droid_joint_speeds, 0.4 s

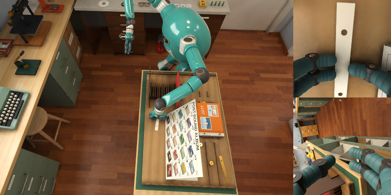R joints 151 65 -132 131 -19 -19 -48, 495 6 905, 42 75 -51, -28 -43 -86, 19, tips 0 -19 145, 12 18 146, -12 18 147. L joints 120 108 -110 82 -71 72 146, 447 600 809, 1 -1 -100, -89 46 -1, 14, tips 0 16 129, 12 -15 130, -12 -15 130. Torso joints 349. Base. Camera 679 1020 2002, -16 -45 -88, -94 33 0

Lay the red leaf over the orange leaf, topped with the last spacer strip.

[0.00, 0.00, 0.00, 0.00, 0.00, 0.00, 0.00, 0.85, 0.000, 0.000, 0.000, 0.000, 0.000, 0.000, 0.000, 0.000, 0.000, 0.06, 0.04, 0.10, 0.00, -0.04, 0.16, 0.02, 1.00, 0.000, 0.000, 0.000, 0.000, 0.000, 0.000, 0.000, 0.000, 0.000, 0.000, 0.000, 0.000, 0.000]
